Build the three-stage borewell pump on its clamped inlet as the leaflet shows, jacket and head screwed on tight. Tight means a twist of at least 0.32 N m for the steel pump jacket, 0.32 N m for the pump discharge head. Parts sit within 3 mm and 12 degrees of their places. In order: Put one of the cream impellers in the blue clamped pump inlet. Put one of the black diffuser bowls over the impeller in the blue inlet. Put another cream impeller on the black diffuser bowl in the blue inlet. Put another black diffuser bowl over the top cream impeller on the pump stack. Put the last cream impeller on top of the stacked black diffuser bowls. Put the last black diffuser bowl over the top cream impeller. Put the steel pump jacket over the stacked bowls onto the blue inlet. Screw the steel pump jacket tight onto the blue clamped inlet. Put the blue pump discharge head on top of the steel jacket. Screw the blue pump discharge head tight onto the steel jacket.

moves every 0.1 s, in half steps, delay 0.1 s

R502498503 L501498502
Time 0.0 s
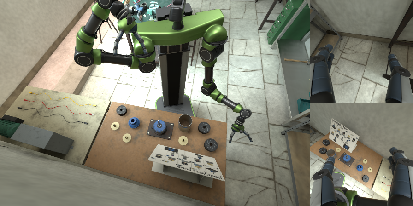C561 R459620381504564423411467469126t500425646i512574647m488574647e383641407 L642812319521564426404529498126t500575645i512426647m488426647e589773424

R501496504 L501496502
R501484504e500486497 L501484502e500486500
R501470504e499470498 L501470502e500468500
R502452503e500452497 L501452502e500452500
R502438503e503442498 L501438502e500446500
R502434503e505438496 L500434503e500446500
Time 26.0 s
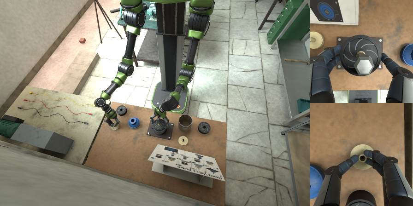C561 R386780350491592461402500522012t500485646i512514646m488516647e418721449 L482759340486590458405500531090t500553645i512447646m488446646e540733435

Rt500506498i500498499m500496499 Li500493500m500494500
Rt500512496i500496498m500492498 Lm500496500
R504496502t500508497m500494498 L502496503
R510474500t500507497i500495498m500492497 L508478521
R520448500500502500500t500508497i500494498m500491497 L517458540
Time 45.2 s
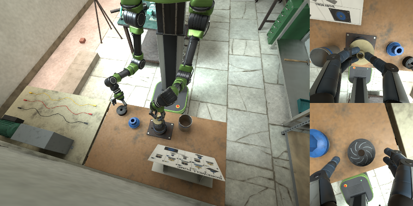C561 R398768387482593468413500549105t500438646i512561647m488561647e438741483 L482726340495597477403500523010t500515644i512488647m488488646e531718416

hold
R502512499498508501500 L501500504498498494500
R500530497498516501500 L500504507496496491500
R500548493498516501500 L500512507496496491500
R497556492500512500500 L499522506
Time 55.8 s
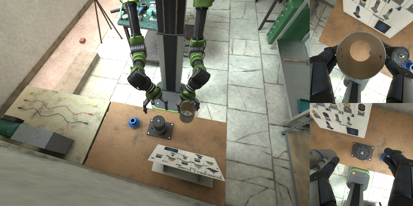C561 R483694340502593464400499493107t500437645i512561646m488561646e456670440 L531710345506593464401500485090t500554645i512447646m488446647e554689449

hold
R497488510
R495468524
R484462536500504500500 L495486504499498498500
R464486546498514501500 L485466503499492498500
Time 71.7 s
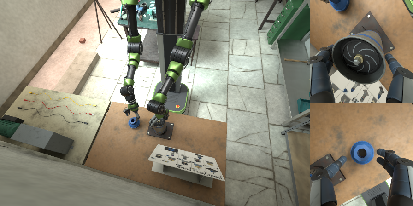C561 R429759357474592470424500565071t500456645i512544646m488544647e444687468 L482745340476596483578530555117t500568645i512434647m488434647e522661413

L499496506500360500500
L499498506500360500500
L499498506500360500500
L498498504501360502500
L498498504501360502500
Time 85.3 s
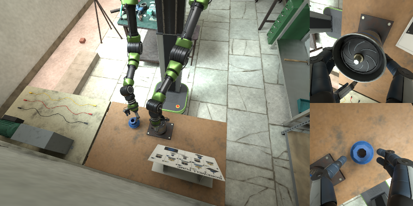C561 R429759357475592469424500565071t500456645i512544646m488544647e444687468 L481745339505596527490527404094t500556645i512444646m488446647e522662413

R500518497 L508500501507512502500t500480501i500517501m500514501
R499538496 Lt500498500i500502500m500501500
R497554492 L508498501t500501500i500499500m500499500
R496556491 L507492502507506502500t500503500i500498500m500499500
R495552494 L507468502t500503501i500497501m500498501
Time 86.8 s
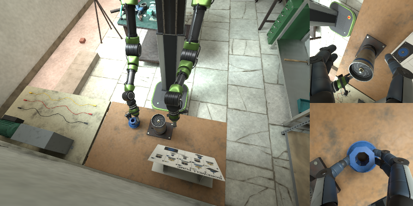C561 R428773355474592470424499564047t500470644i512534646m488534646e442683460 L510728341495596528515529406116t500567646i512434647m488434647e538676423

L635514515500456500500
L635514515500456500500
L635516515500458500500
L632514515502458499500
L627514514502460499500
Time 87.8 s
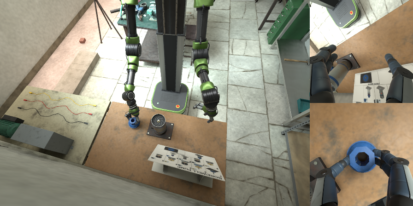C561 R428773355474592470424499564047t500470644i512534646m488534646e442683460 L557734346481596522562529427116t500567646i512434647m488434647e557684433

hold
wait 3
L498498501
hold
hold
hold
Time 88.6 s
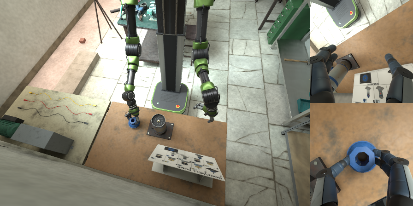C561 R428773355474592470424499564047t500470644i512534646m488534646e442683460 L557734346481596522562529427116t500567646i512434647m488434647e557684433

R502476503499490498500
R501450504500480500500
R498418501500468500500
R497392500498462501500
R498374501497456500500
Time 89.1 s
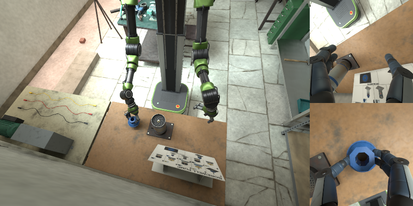C561 R428766355478592467416499554047t500470644i512534646m488534646e442685463 L557734346481596522562529427116t500567646i512434647m488434647e557684433

R500370503500454500500
R503374500500454500500
R508382497500454500500
R520392493500454500500
R532398489498452501500
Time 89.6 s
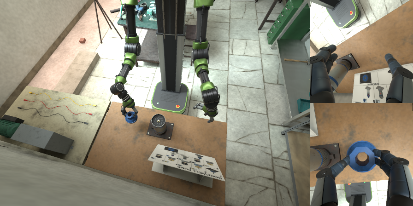C561 R429743355490592462403500524047t500470644i512534646m488534646e440685465 L557734346481596522562529427116t500567646i512434647m488434647e557684433

R545406487498452501500
R557412483499454498500
R570420481499454498500
R578426478500454500500
R585436478500452500500
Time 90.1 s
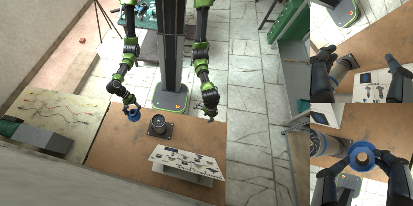C561 R440727352504592461401500490047t500470644i512534646m488534646e439682458 L557734346481596522562529427116t500567646i512434647m488434647e557684433

R588440475500454500500
R591452476500454500500
R591460476500454500500
R594472476500454500500
R594482476499454498500
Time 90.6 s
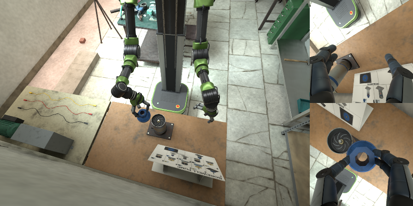C561 R460718346517592464410500457047t500470644i512534646m488534646e443675446 L557734346481596522562529427116t500567646i512434647m488434647e557684433

R594494476499454498500
R590502477500456500500
R576504482500464500500
R559504486500472500500
R534500495
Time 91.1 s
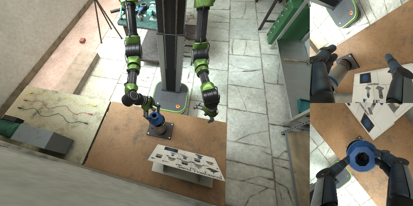C561 R479719340527592472427500431047t500470644i512534646m488534646e450663432 L558734346481596522562529427116t500567646i512434647m488434647e557684434

R514494502499492498500
hold
hold
hold
hold
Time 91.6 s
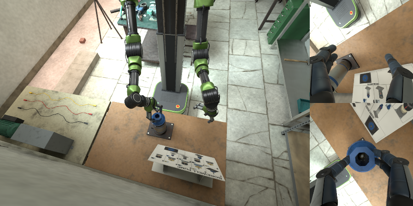C561 R482720340529592473431500427047t500470644i512534646m488534646e451660429 L558734346481596522562529427116t500567646i512434647m488434647e557684434

hold
hold
R496490505
hold
R496490505
hold
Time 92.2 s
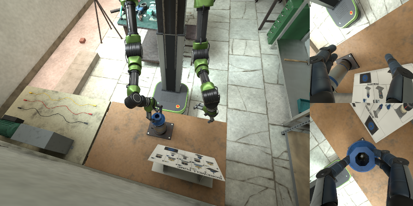C561 R482720340529592473431500427047t500470644i512534646m488534646e451660429 L558734346481596522562529427116t500567646i512434647m488434647e557684434

hold
R499494506500500503500
R500498507499500506500
R501504509
R500508507
R500512507
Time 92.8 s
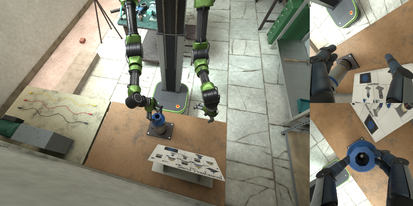C561 R482721340527592473431499427047t500470644i512534646m488534646e452660429 L558734346481596522562529427116t500567646i512434647m488434647e557684434

R499512506500502500500
R499506506500522500500
R499498506500546500500
R502496506500572500500
R504496505500590500500
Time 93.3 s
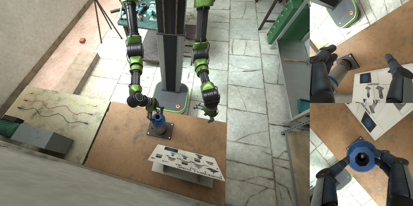C561 R482724340522593469421499439047t500469644i512533646m488533646e452663432 L558734346481596522562529427116t500567646i512434647m488434647e557684433

R504496505498600501500
R505496504498604501500
R505496504497604500500
R507496502497604500500
R507496502497604500500
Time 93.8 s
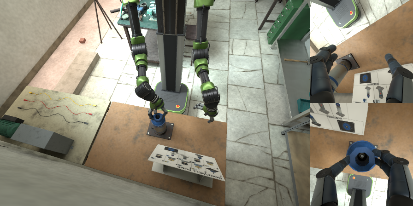C561 R483724340495593463400498508047t500470644i512533646m488533646e456676447 L558734346481596522562529427116t500567646i512434647m488434647e557684433

R506496501497602500500
R506496501497592500500
R504500499497578500500t500523493i500479495m500479495
R506500501498554501500t500508498i500493499m500493499
R504498502498532501500t500499500i500501500m500501500
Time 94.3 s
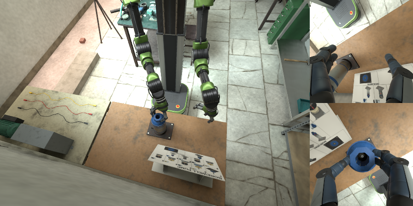C561 R483724339473593473427499569047t500470644i512534646m488534646e462677451 L557734346481596522562529427116t500567646i512434647m488434647e557684433

Rt500498500i500501500m500501500
R501498504t500496500i500502500m500502500
Rt500495500i500502500m500502500 L500498503
Rt500487501i500510500m500510500
Rt500488501i500511500m500511500
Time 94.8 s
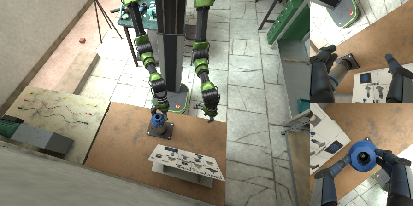C561 R483724339471592475434499575057t500465644i512539647m488539647e464676450 L558734346481596522562529427116t500567646i512434647m488434647e557684433

Rt500491501i500507500m500507500
Ri500501499m500501499
Rt500498500
R495502504i500499500m500499500
hold
R496502505
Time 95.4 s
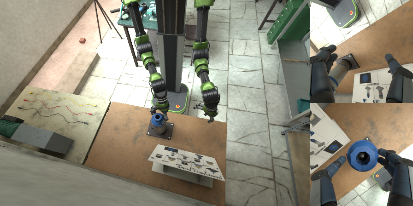C561 R483724339470592475434499575076t500453646i512546646m488547646e464676450 L558734346481596522562529427116t500567646i512434647m488434647e557684433

hold
R498498504
hold
hold
R495498504509472499500
R495498504516440498500
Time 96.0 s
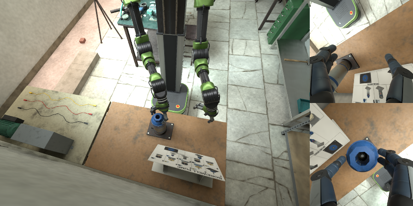C561 R483725340470592475434498575076t500453646i512546647m488547647e464677450 L558734346481596522562529427116t500567646i512434647m488434647e557684433

R492498503526404501500
R494500502530382503500
R494498499531370509500
R497498500531364515500
R498496501528362522500
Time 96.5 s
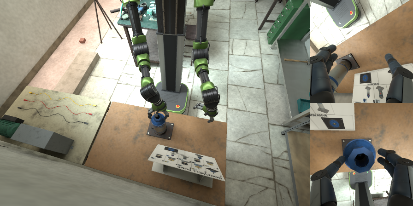C561 R482725340484596477401485508076t500453646i512546647m488547647e460671441 L557734346481596522562529427116t500567646i512434647m488434647e557684433

R501496504524360527500
R500496507518360531500
R500496510511360532500
R498496511502360523500
R494496509499360513500
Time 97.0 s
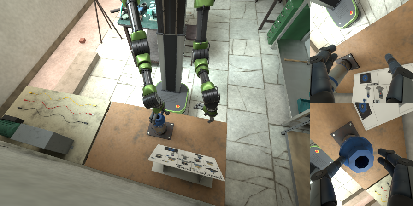C561 R482725339487596474448472420076t500453645i512546647m488547647e464652424 L558734346481596522562529427116t500567646i512434647m488434647e557684433

R493498508501358504500
R492498506501358502500
R494498505501358502500
R495498504501358502500
R497498502501358502500
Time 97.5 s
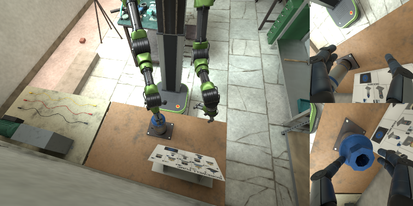C561 R482725339516595475553470420076t500453645i512546647m488547647e465649423 L558734346481596522562529427116t500567646i512434647m488434647e557684433

R497496502501358502500
R497498502501358502500
R496498501500358500500
R496498501500358500500
R497498500500358500500
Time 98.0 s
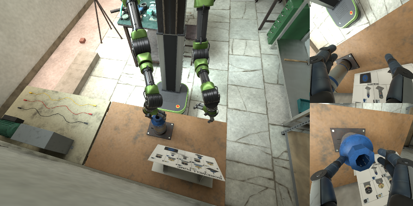C561 R482725339530595503595470506076t500453645i512546647m488547647e465648422 L558734346481596522562529427116t500567646i512434647m488434647e557684433

R498498501498358501500
R501496502498358501500
R501498502497358500500
R501496502497362500500
R501498502497376500500
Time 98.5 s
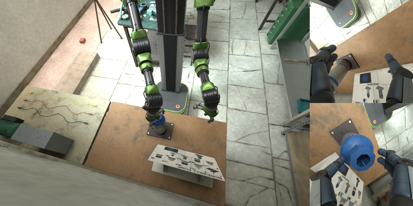C561 R482725339515595526551470581076t500453645i512546647m488547647e466649423 L558734346481596522562529427116t500567646i512434647m488434647e557684433

R501498502498396501500t500504500i500496500m500496500
R498498501500430500500t500512500i500488500m500488500
R497496502500462500500t500512500i500488500m500488500
R496498505t500512500i500488500m500488500
Rt500501500i500497500m500488500
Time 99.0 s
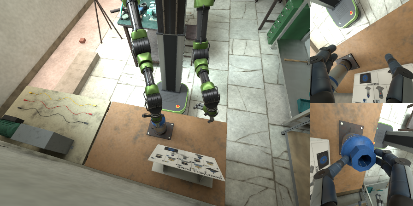C561 R482725339498596530496470595058t500462646i512537647m488537647e466649423 L558734346481596522562529427116t500567646i512434647m488434647e557684433

Rt500512498i500491499m500491499
Rt500523494i500482496m500482496
R498500504t500533488i500474493m500475492
Rt500530489
Rt500532488i500472492m500471491
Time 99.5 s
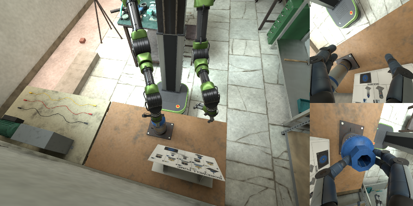C561 R482725339498596529496471596049t500468644i512534647m488534647e465650423 L558734346481596522562529427116t500567646i512434647m488434647e557684433

R498498507502518499500t500530489i500471492
R496498505502546499500
R495498506502580499500
R495498506500610500500
R496498508500628500500
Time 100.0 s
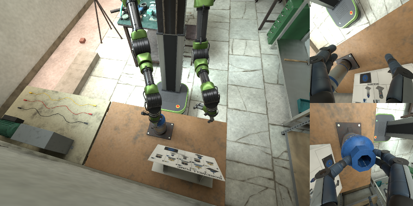C561 R482725339507596528523471593048t500469644i512534647m488534647e465650423 L558734346481596522562529427116t500567646i512434647m488434647e557684433

R496498508500638500500
R497498510500642500500
R499498508500642500500
R500498507502642499500
R500498507502642499500
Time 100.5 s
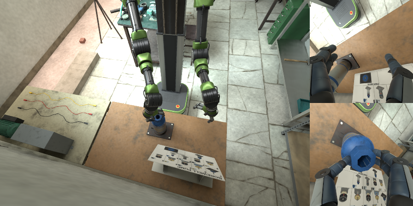C561 R481725340527596508591471530048t500469644i512534647m488534647e465651424 L557734346481596522562529427116t500567646i512434647m488434647e557684433

R502498506502642499500
R502498506500642500500
R502498503499640498500
R502498503499640498500
R502498503499642498500
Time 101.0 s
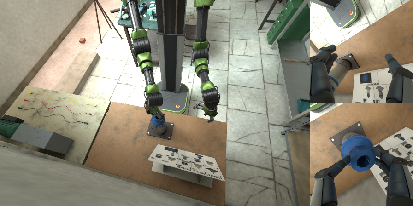C561 R482725340521596481572472437048t500468644i512532647m488533647e466649423 L558734346481596522562529427116t500567646i512434647m488434647e557684433

R503498500499642498500
R503498500499642498500
R502498499498642497500
R502500499496642498500t500533489i500475492m500473492
R500498497497642500500
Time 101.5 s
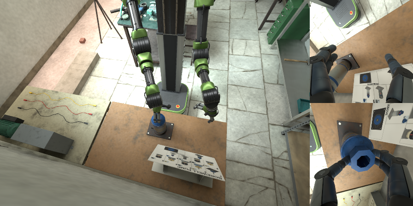C561 R483725340494596472482472406048t500467644i512532647m488532647e466648422 L558734346481596522562529427116t500567646i512434647m488434647e557684433

R500500497497642500500
R498500497497642500500
R498498497496642501500
R498498497496642501500
R496500498497642502500
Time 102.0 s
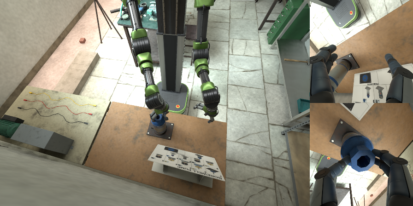C561 R483725340472596492410471468048t500467644i512532647m488532647e465648422 L558734346481596522562529427116t500567646i512434647m488434647e557684433

R496500498497642502500
R494500499497642502500
R493500500498642504500
R493500500498632504500
R494500502500616503500
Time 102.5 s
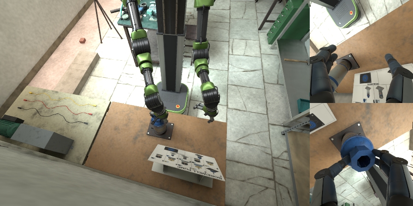C561 R482726339480596522433471568048t500468644i512532647m488533647e465649423 L558734346481596522562529427116t500567646i512434647m488434647e557684433

R494498502500588503500t500517496i500487497m500486497
R495498504500554503500t500499500i500499500m500499500
R498498504500526503500t500498500i500501500m500501500
Rt500497500i500502500m500502500
Rt500497500i500503500m500503500
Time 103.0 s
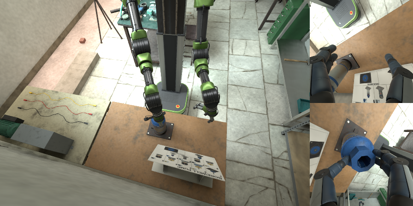C561 R482726339490596527466471590052t500465644i512534647m488535647e465650423 L558734346481596522562529427116t500567646i512434647m488434647e557684433

Rt500492501i500508500m500508500
Rt500486501i500513499m500511499
Rt500490501i500510499m500508499
Rt500495501i500505500m500504500
hold
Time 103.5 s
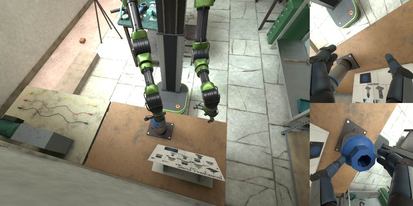C561 R482726339489596527466471590077t500452646i512547647m488546647e465650423 L558734346481596522562529427116t500567646i512434647m488434647e557684433

hold
R499496506i500499500
hold
R499496506
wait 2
R499496506500470500500
R499496506500438500500
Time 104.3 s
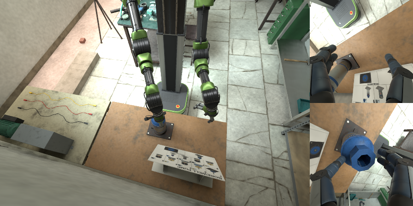C561 R483725339489596527466471590076t500452646i512546646m488546647e465650423 L558734346481596522562529427116t500567646i512434647m488434647e557684433

R500498507500402500500
R501498509500380500500
R501498509502366499500
R501498509502360499500
R500498507502358499500
